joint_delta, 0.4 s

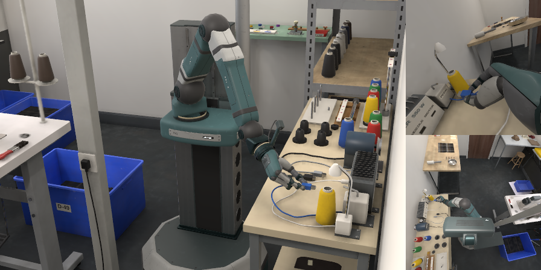R joints -49 32 117 -33 75, 451 508 859, -1 87 -49, 100 -3 -7, 5, tips 15 31 124, 16 58 126, 7 45 63. Torso joints 490. Base. Camera 1762 750 1612, -84 -35 -41, -37 93 -4

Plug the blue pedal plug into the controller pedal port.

R500499501499500495t501511497i502489496m500500500 B468500500
